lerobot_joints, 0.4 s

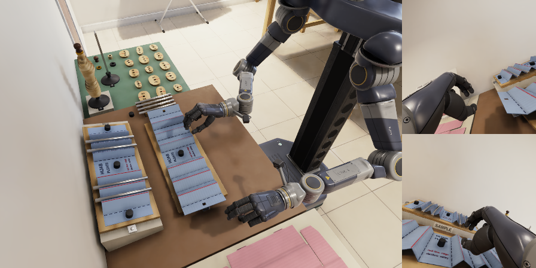R joints 17 33 -74 86 -56 -60 97, 613 -2 92, 80 10 -59, 59 -20 78, 25, tips 14 27 124, 24 67 125, 6 67 125, -10 40 66, -21 39 60. L joints 81 44 -85 85 -47 0 102, 627 364 96, 79 -15 -59, -61 -14 -78, 24, tips 15 -27 124, 24 -67 125, 7 -66 126, -10 -41 66, -21 -39 60. Torso joints 492. Base. Camera 833 624 790, -26 -62 -74, -92 39 -1
{"right_j1.pos": 16.8, "right_j2.pos": 32.7, "right_j3.pos": -73.7, "right_j4.pos": 86.3, "right_j5.pos": -55.6, "right_j6.pos": -59.8, "right_j7.pos": 96.9, "right_grip.pos": 26, "right_thumb_x.pos": 14.4, "right_thumb_y.pos": 26.5, "right_thumb_z.pos": 124.3, "right_index_x.pos": 23.9, "right_index_y.pos": 66.6, "right_index_z.pos": 125.2, "right_middle_x.pos": 6.4, "right_middle_y.pos": 66.9, "right_middle_z.pos": 125.2, "right_ring_x.pos": -9.8, "right_ring_y.pos": 40.2, "right_ring_z.pos": 65.9, "right_little_x.pos": -21.3, "right_little_y.pos": 39.0, "right_little_z.pos": 59.6, "left_j1.pos": 81.0, "left_j2.pos": 43.6, "left_j3.pos": -85.0, "left_j4.pos": 85.5, "left_j5.pos": -46.8, "left_j6.pos": -0.1, "left_j7.pos": 101.5, "left_grip.pos": 25, "left_thumb_x.pos": 15.0, "left_thumb_y.pos": -27.1, "left_thumb_z.pos": 124.2, "left_index_x.pos": 24.2, "left_index_y.pos": -66.6, "left_index_z.pos": 125.5, "left_middle_x.pos": 6.5, "left_middle_y.pos": -66.5, "left_middle_z.pos": 125.7, "left_ring_x.pos": -10.0, "left_ring_y.pos": -40.7, "left_ring_z.pos": 65.6, "left_little_x.pos": -21.5, "left_little_y.pos": -38.7, "left_little_z.pos": 60.1, "t1.pos": 491.7, "forward.pos": 0.0, "left.pos": 0.0, "turn_left.pos": 0.0}

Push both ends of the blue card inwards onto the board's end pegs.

{"right_j1.pos": 15.9, "right_j2.pos": 33.1, "right_j3.pos": -73.4, "right_j4.pos": 85.7, "right_j5.pos": -55.4, "right_j6.pos": -60.1, "right_j7.pos": 97.0, "right_grip.pos": 27, "right_thumb_x.pos": 14.5, "right_thumb_y.pos": 26.3, "right_thumb_z.pos": 124.4, "right_index_x.pos": 23.9, "right_index_y.pos": 66.8, "right_index_z.pos": 125.2, "right_middle_x.pos": 6.4, "right_middle_y.pos": 67.3, "right_middle_z.pos": 125.7, "right_ring_x.pos": -9.8, "right_ring_y.pos": 40.2, "right_ring_z.pos": 66.0, "right_little_x.pos": -21.0, "right_little_y.pos": 39.1, "right_little_z.pos": 59.6, "left_j1.pos": 80.7, "left_j2.pos": 43.3, "left_j3.pos": -84.2, "left_j4.pos": 84.7, "left_j5.pos": -46.9, "left_j6.pos": 0.7, "left_j7.pos": 101.4, "left_grip.pos": 26, "left_thumb_x.pos": 15.1, "left_thumb_y.pos": -27.2, "left_thumb_z.pos": 124.3, "left_index_x.pos": 24.2, "left_index_y.pos": -66.3, "left_index_z.pos": 125.5, "left_middle_x.pos": 6.6, "left_middle_y.pos": -66.4, "left_middle_z.pos": 125.8, "left_ring_x.pos": -10.0, "left_ring_y.pos": -40.8, "left_ring_z.pos": 65.1, "left_little_x.pos": -21.2, "left_little_y.pos": -38.6, "left_little_z.pos": 60.1, "t1.pos": 491.6, "forward.pos": -33.9, "left.pos": -95.9, "turn_left.pos": 0.1}
